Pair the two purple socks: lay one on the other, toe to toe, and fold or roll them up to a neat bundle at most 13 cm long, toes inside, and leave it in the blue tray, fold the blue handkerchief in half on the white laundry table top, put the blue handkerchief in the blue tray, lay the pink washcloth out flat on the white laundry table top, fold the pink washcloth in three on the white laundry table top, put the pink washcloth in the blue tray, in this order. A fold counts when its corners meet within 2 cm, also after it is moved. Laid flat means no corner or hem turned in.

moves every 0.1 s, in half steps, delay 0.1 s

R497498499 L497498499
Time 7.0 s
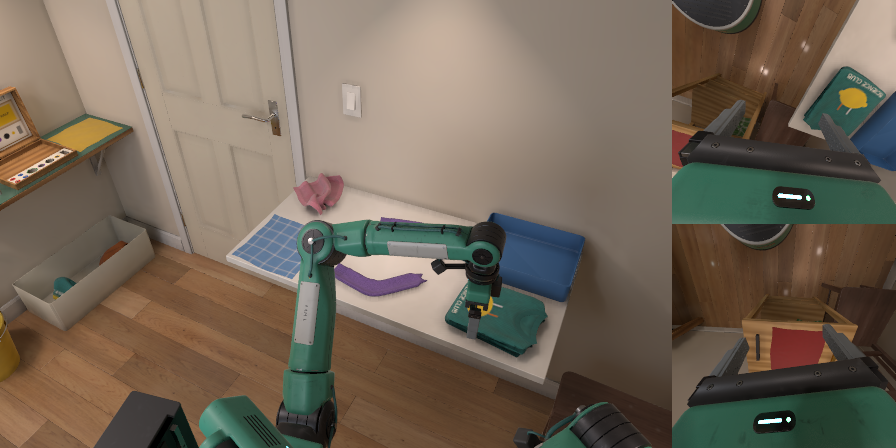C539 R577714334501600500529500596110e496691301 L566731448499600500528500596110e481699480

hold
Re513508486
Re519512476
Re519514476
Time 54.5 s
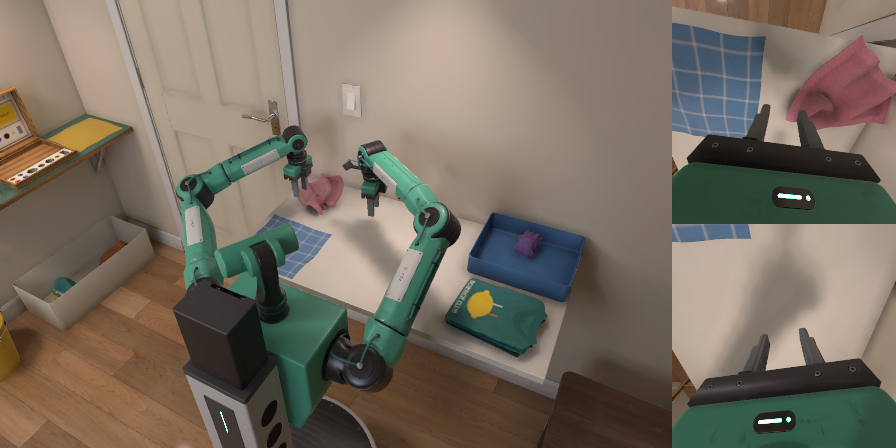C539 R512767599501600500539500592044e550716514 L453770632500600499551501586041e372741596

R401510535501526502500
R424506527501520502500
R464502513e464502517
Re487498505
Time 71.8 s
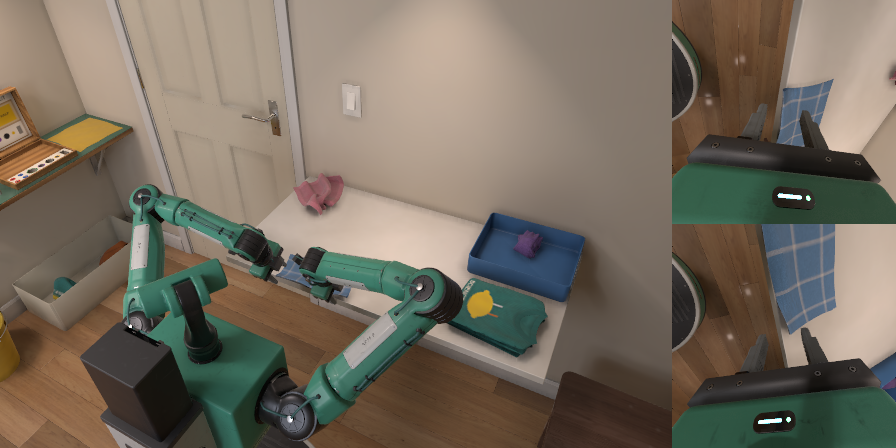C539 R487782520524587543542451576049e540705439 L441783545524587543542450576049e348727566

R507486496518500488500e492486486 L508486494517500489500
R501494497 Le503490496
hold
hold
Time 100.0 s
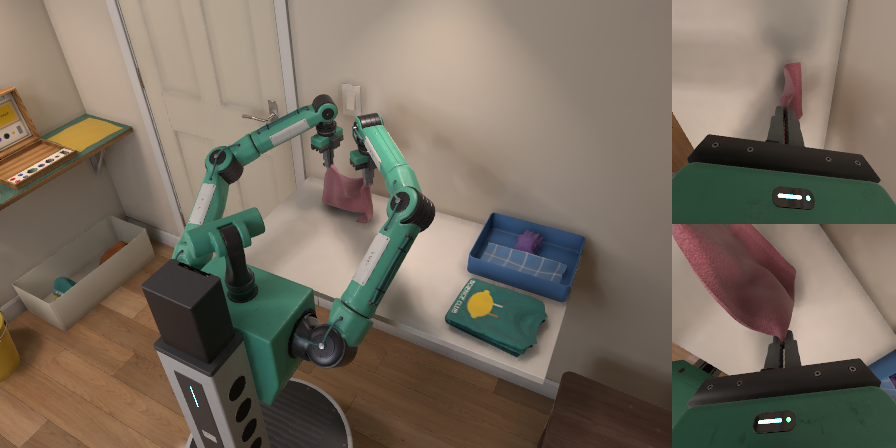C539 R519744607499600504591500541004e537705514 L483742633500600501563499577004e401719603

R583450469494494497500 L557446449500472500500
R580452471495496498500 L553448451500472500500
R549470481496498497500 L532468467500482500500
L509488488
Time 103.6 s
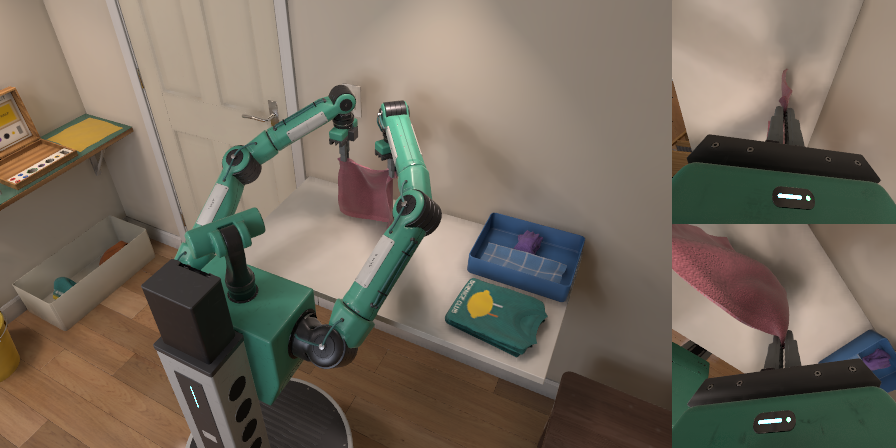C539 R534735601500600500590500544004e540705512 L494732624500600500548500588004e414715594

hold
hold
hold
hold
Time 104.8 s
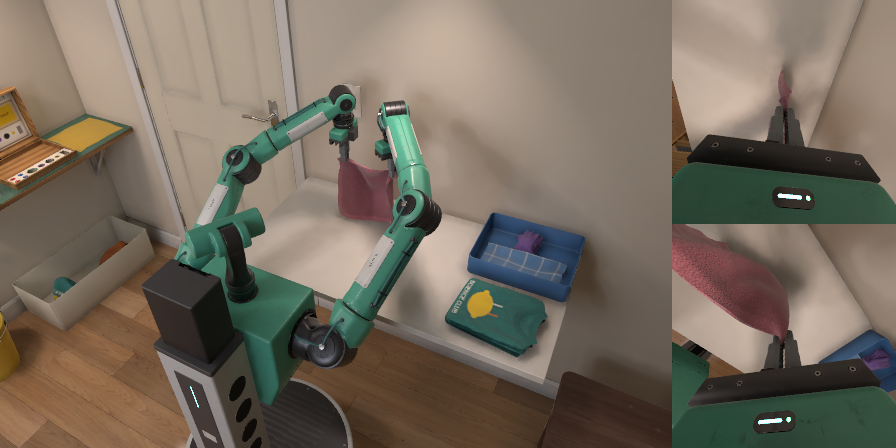C539 R534735601500600500590500544004e540705512 L494732624500600500548500588004e414715594

hold
hold
hold
hold
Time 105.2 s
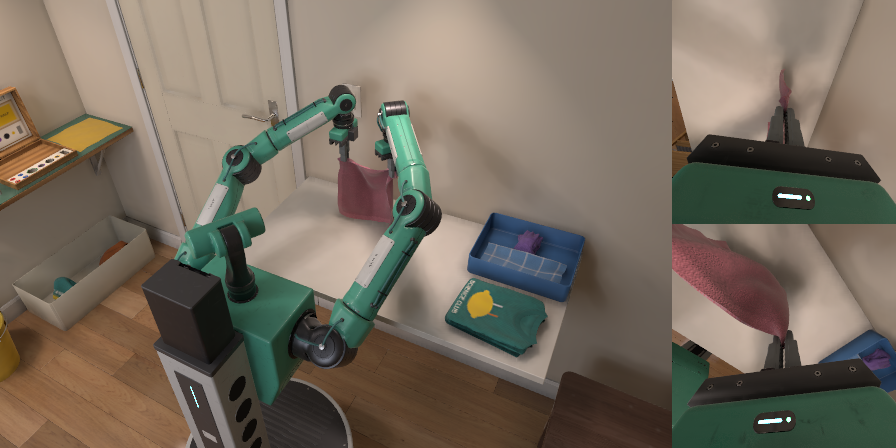C539 R534735601500600500590500544004e540705512 L494732624500600500548500588004e414715594

hold
hold
hold
hold
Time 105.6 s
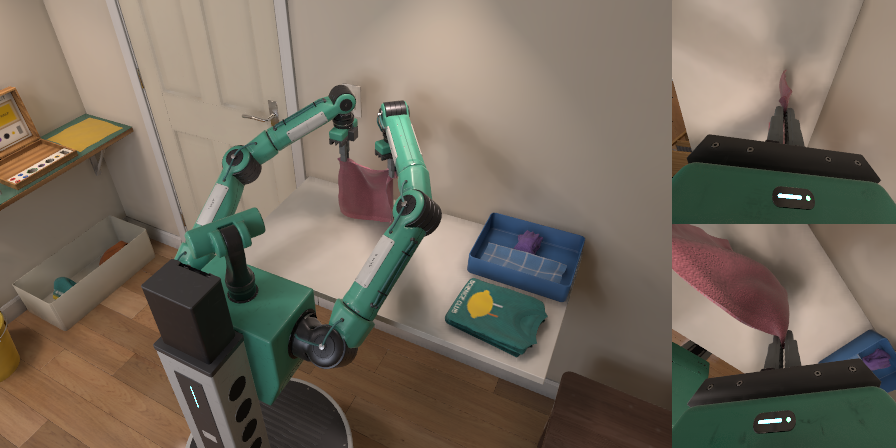C539 R534735601500600500590500544004e540705512 L494732624500600500548500588004e414715594

hold
hold
hold
hold
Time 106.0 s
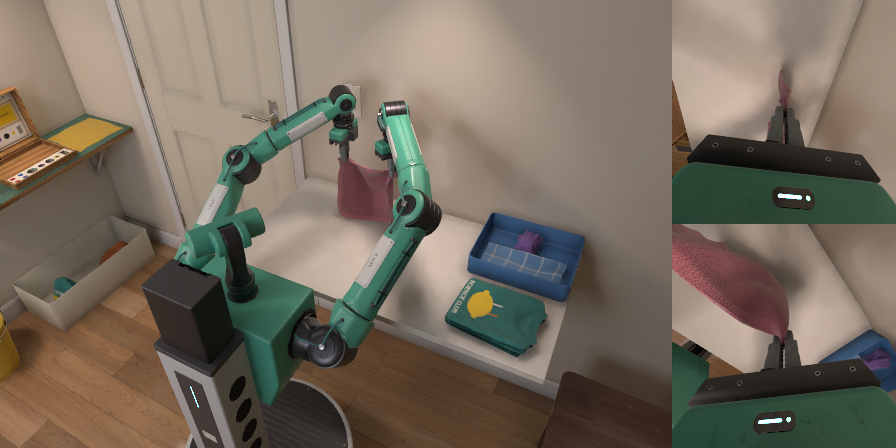C539 R534735601500600500590500544004e540705512 L494732624500600500548500588004e414715594

hold
hold
hold
hold
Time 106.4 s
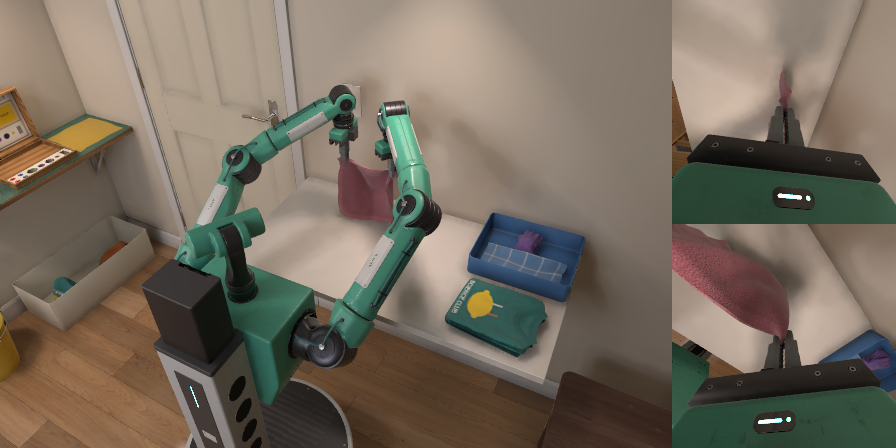C539 R534735601500600500590500544004e540705512 L494732624500600500548500588004e414715594

hold
hold
R492516486 L489516483e479500511
R484534470 L479536470e454494520
R477536458 L471538459e444496523
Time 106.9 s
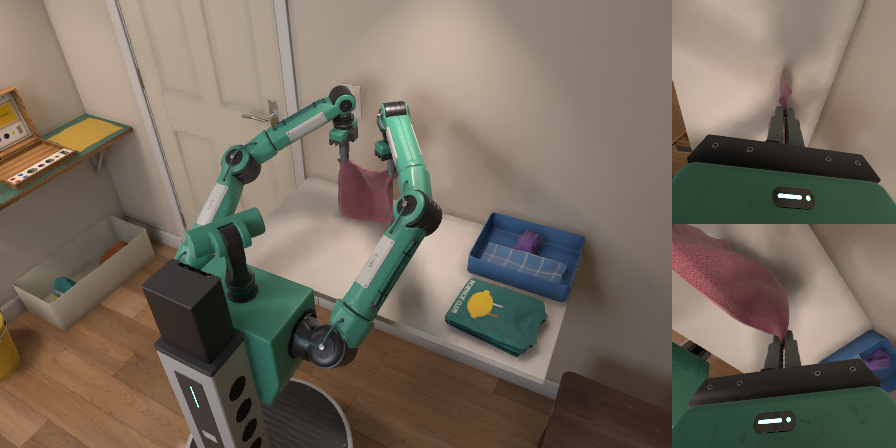C539 R534738600500600500590500544004e543705508 L493735622500600501548500588004e409714596

R472532452e526496459 L468532449e447500524
R471532445e525496457 L465534444e449504523
R470536444e525500457 L464540442497500499500e452508521
R471546445e527506461 L465550444e456514524
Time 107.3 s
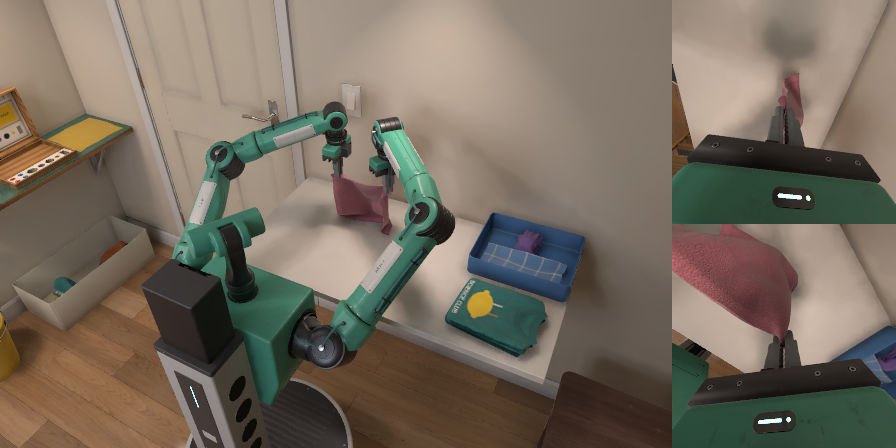C539 R528746589501600501590499544004e549704498 L486743611500600501548499588004e397714601

R470554448e527510465 L466562446e460520524
R470562448e528512467 L466572446e462522523
R471564445e527514470 L465574444e466522521
R471564445e523514472 L465574444e472522520
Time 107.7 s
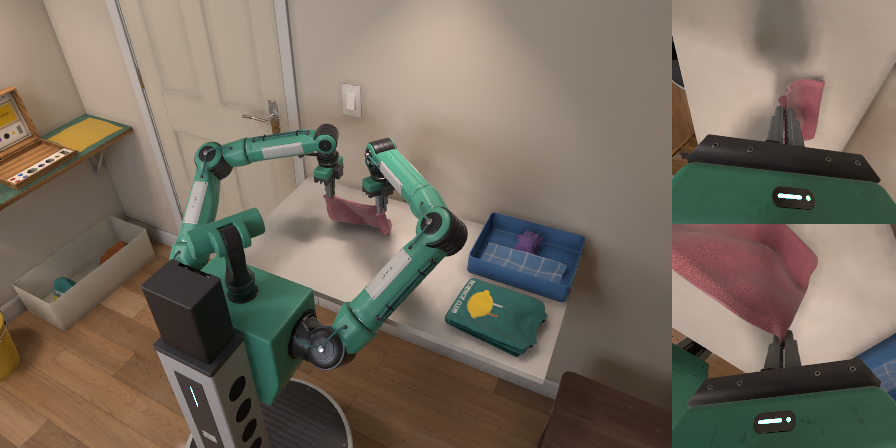C539 R522758578501600501590499544004e554706489 L480757599500600500548500588004e388717605

R471564445e521514475 L465574444e475524518
R471564445e520514478 L465572444
R470560444e518514479 L464568442e484534520
R469558442e516512480 L463562440e487532518
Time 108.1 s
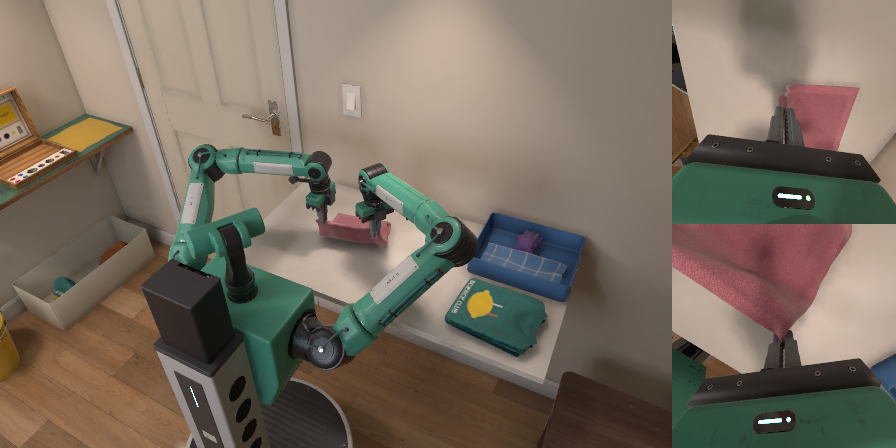C539 R516773566501600501590499544004e559708484 L473773587500600501548499588004e383723609

R469556442e513512482 L463558440e489522513
R470552444e512510484 L464552442e490514507
R471550445e509510488 L465550444497500499509e495514507
R475540454e508508494 L471540454e498510505
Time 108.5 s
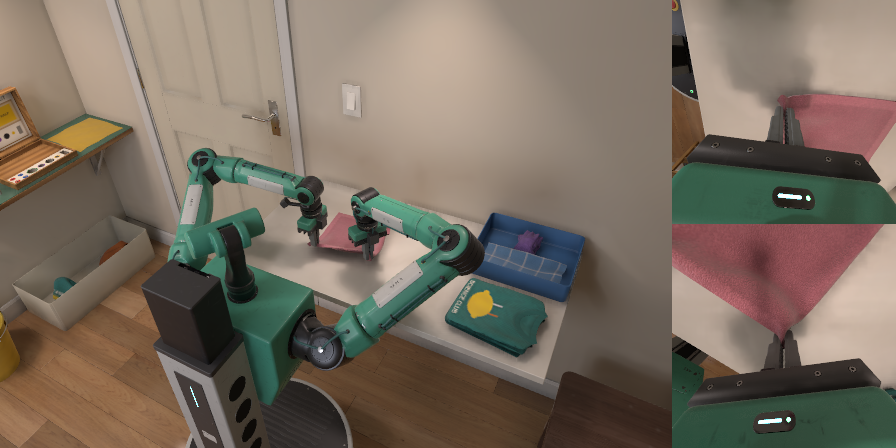C539 R510783556501600501590499544004e561710480 L466784576500600501548499588004e381725611

R482528467498500501514e506506494 L478528467500502500510
R491514480 L486514478
R498502488500500500520 L493504488498500501513
R499496489 L495496491
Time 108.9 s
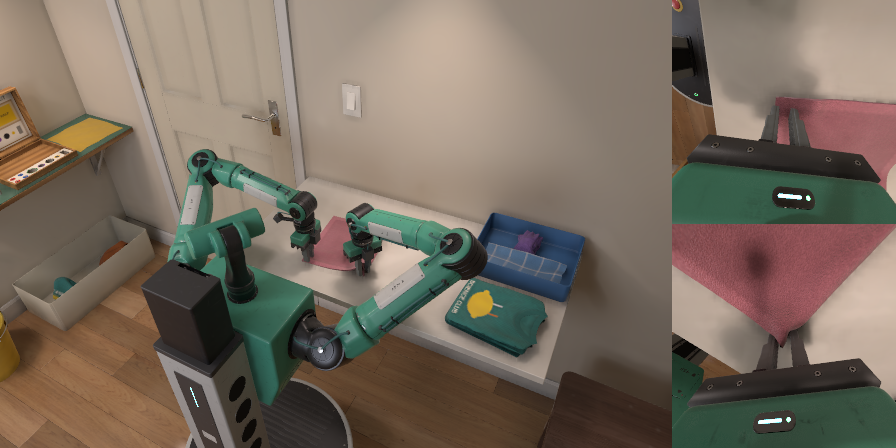C539 R507790548500600500590500544028e562711478 L462791568500600500548500587024e381727611

R499494489500500500509 L494496494500500500508
R502488490 L494488494
R503480489 L496480493500500500503
R508466489500496500500 L500468500
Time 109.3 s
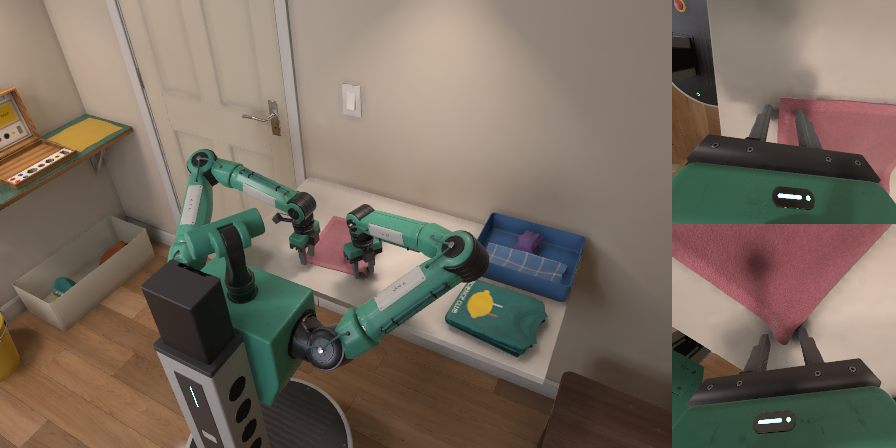C539 R507789546500600500590500544043e563711476 L461790567500600500548500588036e381726611

R510456490500490500495 L507460512500500500514
R515456494500478500500 L521462534
R519460497500468500491 L535468556500500500513e508498498
R521462500500462500500 L542472566
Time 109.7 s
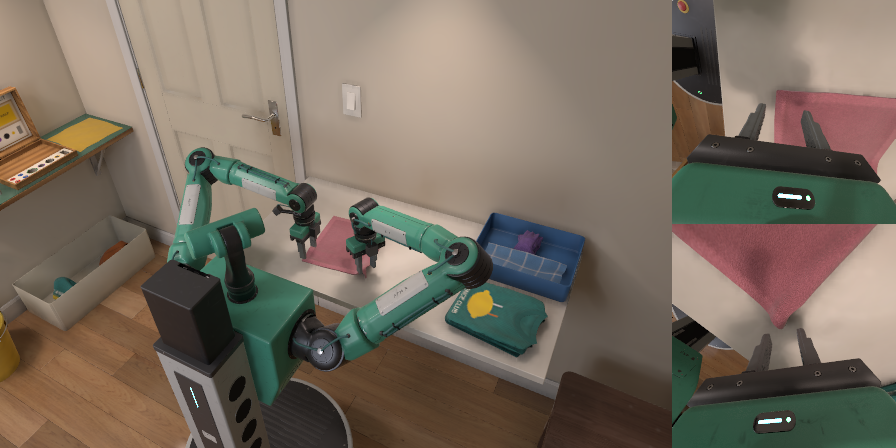C539 R510780544500600500584500554033e565712470 L464782572500600499548500587062e380724610

R521462500500462500496e505506488 L542472566502500499513
R520462499500462500500e504504491 L540474567
R518464499500466500500e505506493 L536474562
R511478499500478500500 L524482540
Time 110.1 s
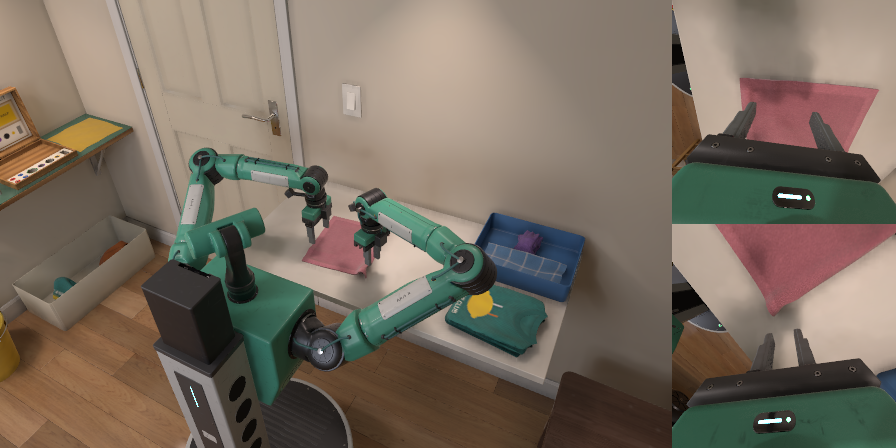C539 R515772544500600501566500575029e566714467 L473776587500600499548501587079e384725610

hold
hold
R497498499
hold
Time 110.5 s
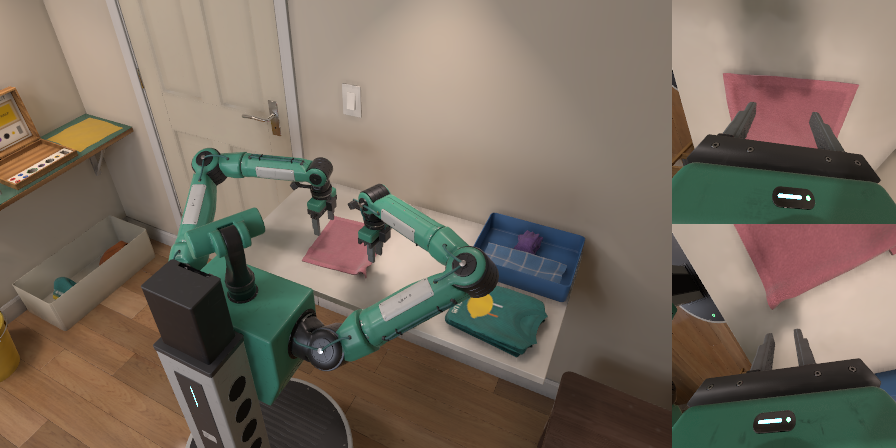C539 R516771544500600501561500579029e566714466 L475775590500600500549500587079e385725610

hold
hold
R498498501
hold
hold
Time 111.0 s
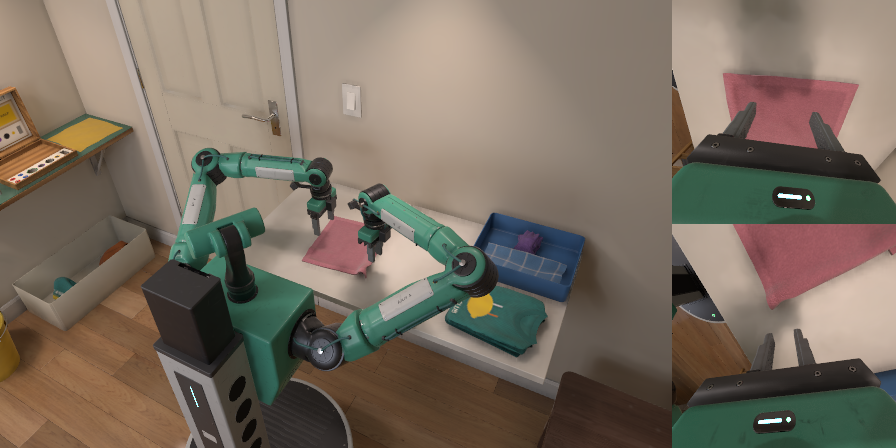C539 R516771545500600500561500579029e566714467 L475775590500600500549500587079e385725610

hold
R489500501500498500500 L488540516500490500500
R482500505 L480576531500482500500
R480500509499496498500 L482578526500486500500e486534517
R481500508500496500500 L490554510
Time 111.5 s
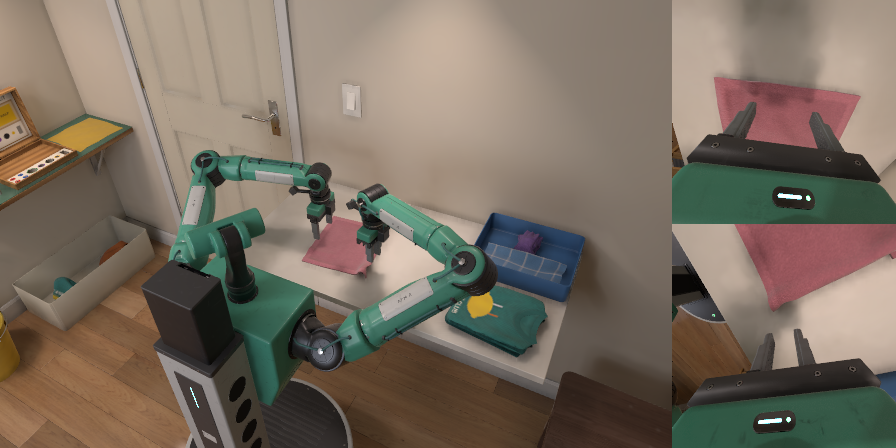C539 R514771546500600500560500580029e565713469 L473786594500600500541500591079e382730613

R481500503500496500500 L496536500
R482500505500496500500 L496528500
R483500507500494500500 L490518503
R483500507 L480508509
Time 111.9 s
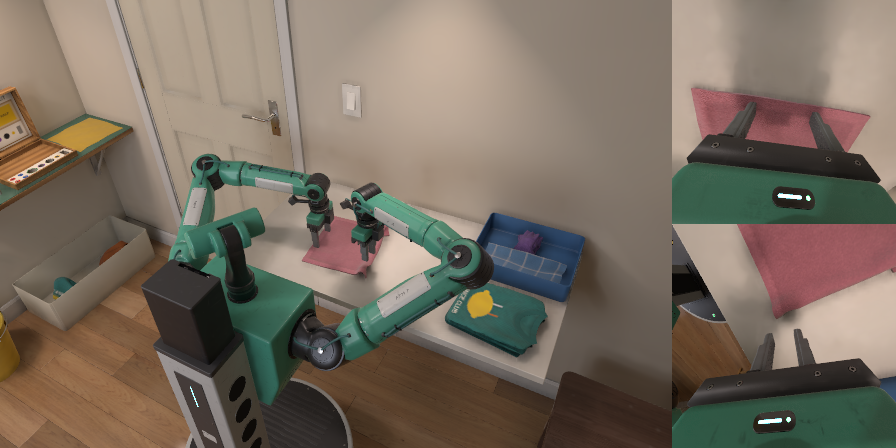C539 R510771547500600500557500582029e564712472 L472793595500600500540500592079e381733614

R481500508500496500500 L463508515
R479500507500496500500 L449508523
R479500507500496500500 L443508526e447508503
R481500508500496500500 L445508525e446506502
